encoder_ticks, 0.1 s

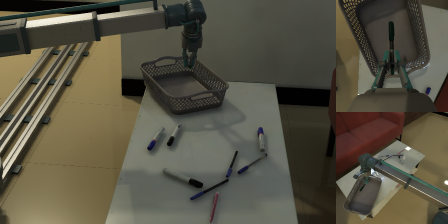R joints -14 96 210 204 21 -95 94, 874 294 166, -8 34 -94, 98 22 0, 10. Torso joints 220. Base. Camera 966 -1604 971, -8 88 -47, 100 9 1
1885,3138,210,204,2284,968,3113,10,220,0,0,2048

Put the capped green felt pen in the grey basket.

1869,3106,206,201,2405,1004,3104,0,220,0,0,2048
